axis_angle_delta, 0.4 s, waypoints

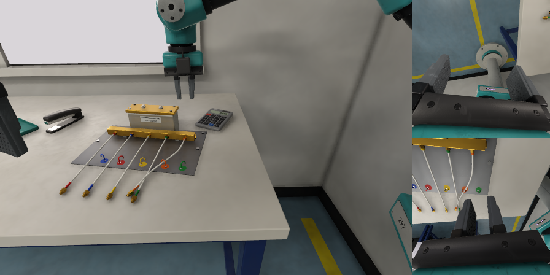R 725 -154 1047, -5 7 -100, -88 -48 1, 22. L 684 310 1146, 0 0 -100, 0 -100 0, 94. Camera 460 339 1243, 33 -79 -51, -92 -38 -1

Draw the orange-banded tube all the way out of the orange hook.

right position: 1.9 5.0 -8.4; rotation: 0.08 0.02 -1.00 30.9
left position: 0.0 0.0 0.0
